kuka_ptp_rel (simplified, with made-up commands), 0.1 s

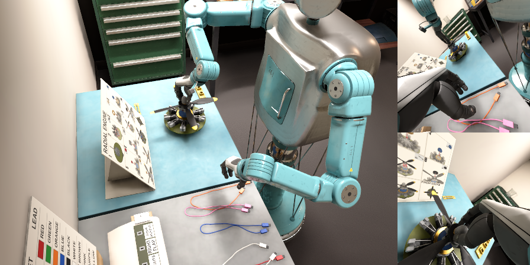R joints 93 28 -108 115 60 -107 149, 433 -182 144, 2 -2 -100, 49 -87 3, 19, tips 16 28 124, 21 62 125, 4 63 125. L joints 12 35 -2 117 70 -94 -47, 371 240 113, 0 0 -100, -26 97 0, 40, tips 15 -19 124, 21 -74 126, 4 -74 125. Torso joints 360. Base. Camera 676 766 962, -22 -66 -72, -95 30 2

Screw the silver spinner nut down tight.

R: GRIP(22.2)
R: SET_thumb({thumb_x 0.3, thumb_y -1.8, thumb_z -0.1})
R: SET_index({index_x 0.1, index_y 1.8, index_z 0.1})
R: SET_middle({middle_x 0.0, middle_y 0.9, middle_z 0.0})
